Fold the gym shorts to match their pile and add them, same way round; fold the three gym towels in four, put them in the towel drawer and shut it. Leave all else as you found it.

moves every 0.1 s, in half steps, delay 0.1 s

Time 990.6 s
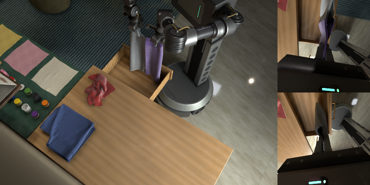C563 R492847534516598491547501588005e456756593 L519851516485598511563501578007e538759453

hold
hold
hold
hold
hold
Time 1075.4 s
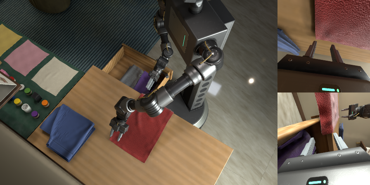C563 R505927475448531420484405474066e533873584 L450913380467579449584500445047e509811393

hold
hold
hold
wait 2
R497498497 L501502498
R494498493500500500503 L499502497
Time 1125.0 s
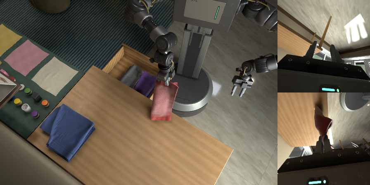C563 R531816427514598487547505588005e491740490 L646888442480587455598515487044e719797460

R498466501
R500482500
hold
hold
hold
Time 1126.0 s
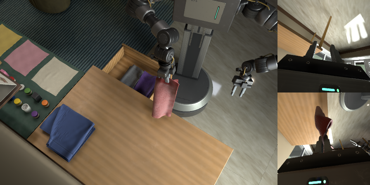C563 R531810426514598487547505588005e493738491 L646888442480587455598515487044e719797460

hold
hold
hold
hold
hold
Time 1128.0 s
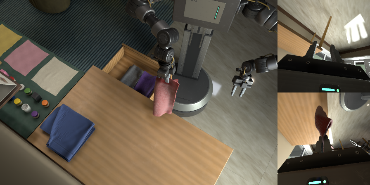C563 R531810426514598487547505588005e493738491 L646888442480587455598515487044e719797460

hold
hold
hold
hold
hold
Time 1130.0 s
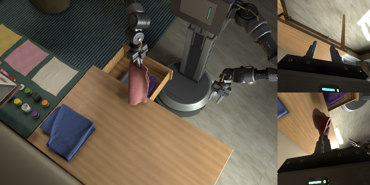C563 R487810458509598484574505567004e473738535 L601889432466587464587515454044e671797421

B500500424
B500500431
B500500438
B500500446
R504500498 L503500500 B500500457
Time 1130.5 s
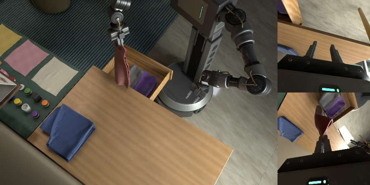C563 R463810490504598482589505545004e470738567 L566888435458587474573515433044e633797407

B500500469
L503500500 B500500481
R502498497 B500500492
L504500498
R502498497
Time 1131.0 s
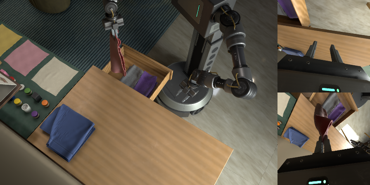C563 R458810501503598482592505538004e470738574 L556888438456587478567515427044e624797405

hold
hold
hold
hold
hold
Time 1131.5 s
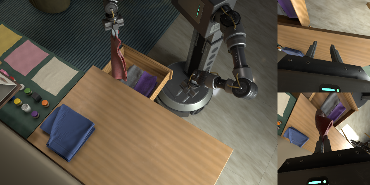C563 R458810501503598482592505538004e471738574 L557888438456587478567515427044e624797405

hold
hold
R502498504500498500500
R504498505500494500500
R506498509500490500500
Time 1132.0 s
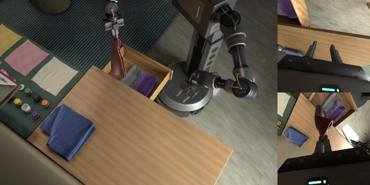C563 R459810501503598482592505539004e470738574 L557889438456587478567515427044e624797405

R509498511500488500500
R512498515500484500500
R512498515500482500500
R512496515501482498500
R513496516501482498500
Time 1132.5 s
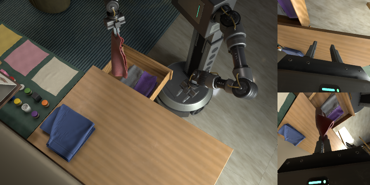C563 R461810504505598482586505551004e470737578 L557888438456587478567515427044e624797405

R513496516500480500500
R514498514500480500500
R513498516501480498500
R513498516501480498500
R512498515500480500500
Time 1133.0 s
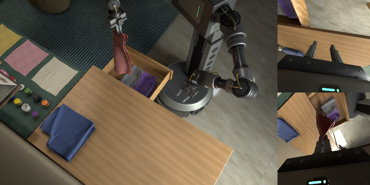C563 R465809508509598484576504565004e469735581 L557888438456587478567515427044e624797405

R512498515500480500500
R513496516500482500500
R513496516501482498500
R513498516501480498500
R512498515500480500500
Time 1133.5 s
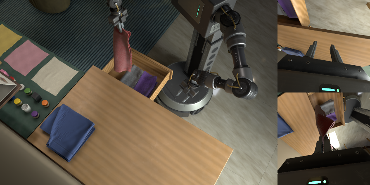C563 R468809512512598486564503577004e469734584 L557888438456587478567515427044e624797405

R512498515500482500500
R512498515500482500500
R512498515501482498500
R510498514501484498500
R508498510500488500500
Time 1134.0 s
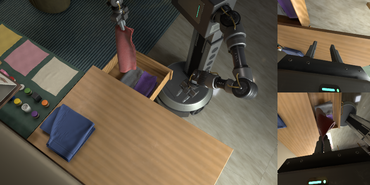C563 R471808516515598489550503587004e469733586 L557888438456587478567515427044e624797405

R504498508500490500500e504490505
R504498505
hold
hold
hold
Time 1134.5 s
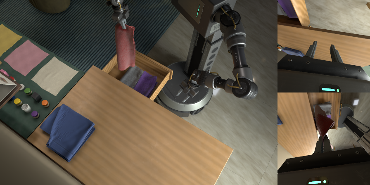C563 R472808517515598489546503589004e469732587 L557888438456587478567515427044e624797405

hold
hold
hold
hold
hold
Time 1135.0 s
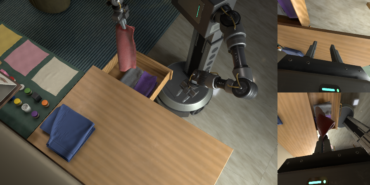C563 R472808517515598489546503589004e469732587 L557888438456587478567515427044e624797405

hold
hold
hold
hold
hold
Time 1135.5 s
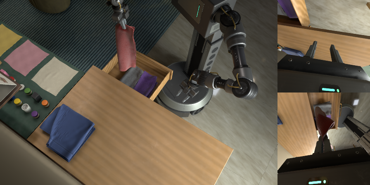C563 R472808517515598489546503589004e469732587 L557888438456587478567515427044e624797405

hold
hold
hold
hold
hold
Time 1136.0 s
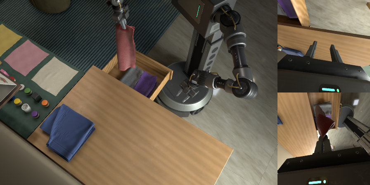C563 R472808517515598489546503589004e469732587 L557888438456587478567515427044e624797405

hold
hold
hold
hold
hold
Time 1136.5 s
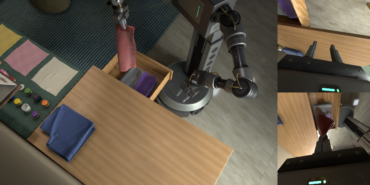C563 R472808517515598489546503589004e469732587 L557888438456587478567515427044e624797405

hold
hold
hold
hold
hold
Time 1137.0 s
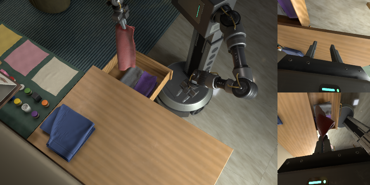C563 R472808517515598489546503589004e469732587 L557888438456587478567515427044e624797405

hold
hold
hold
hold
hold
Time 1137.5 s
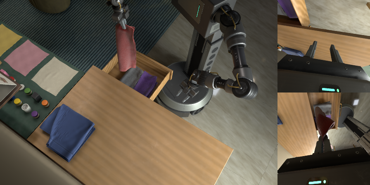C563 R472808517515598489546503589004e469732587 L557888438456587478567515427044e624797405

hold
hold
hold
hold
hold
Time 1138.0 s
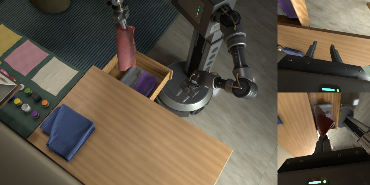C563 R472808517515598489546503589004e469732587 L557888438456587478567515427044e624797405

hold
hold
hold
hold
hold
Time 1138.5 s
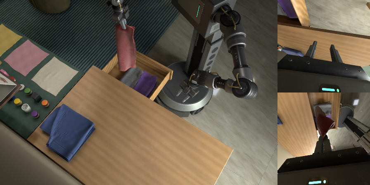C563 R472808517515598489546503589004e469732587 L557888438456587478567515427044e624797405

hold
hold
hold
hold
hold
hold
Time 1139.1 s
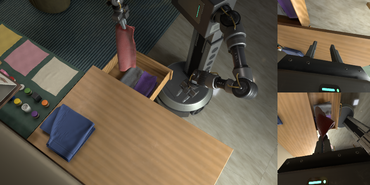C563 R472808517515598489546503589004e469732587 L557888438456587478567515427044e624797405

hold
hold
hold
hold
hold
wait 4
